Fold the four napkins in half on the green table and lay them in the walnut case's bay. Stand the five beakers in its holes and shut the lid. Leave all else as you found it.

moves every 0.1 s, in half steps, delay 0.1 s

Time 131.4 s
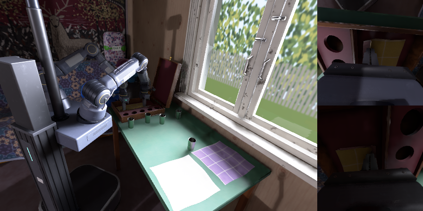C527 R479661564500600500549500413002e472551505 L438661541500600500451500587002e387544534

hold
L498500499
hold
hold
hold
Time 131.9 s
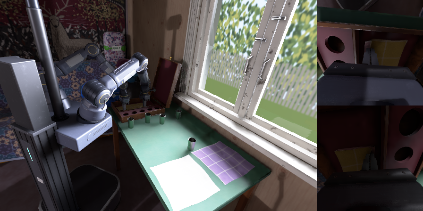C527 R479662563500600500549500413002e472551505 L439662541500600500451500587002e387544534

hold
hold
L496500499
hold
hold
hold
R498498499500500500516 L498498499500500500516
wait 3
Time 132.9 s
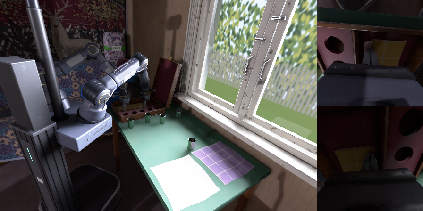C527 R479662563500600500549500413002e472551505 L439662541500600500451500587002e387544534

hold
hold
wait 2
R497496501 L497496501
R497492498 L498494499
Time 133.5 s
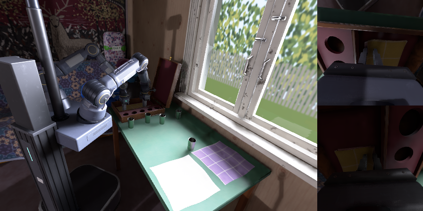C527 R479662563500600500549500413018e472551505 L439662541500600500451500587018e387544534

R497488498 L498488499
R498482499 L498484499
R498478499 L498478499
R498474499 L499474497
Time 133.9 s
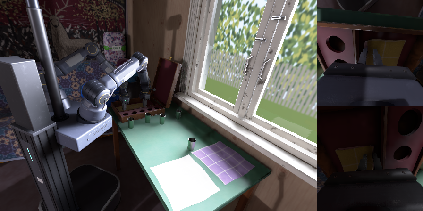C527 R479660563500600500549500413018e472550504 L439660541500600500451500587018e386543534

R498474496 L499472497
R498472496 L499472497
R498472496500500500503 L498472496500502500503
R501468496500502500500 L498470496
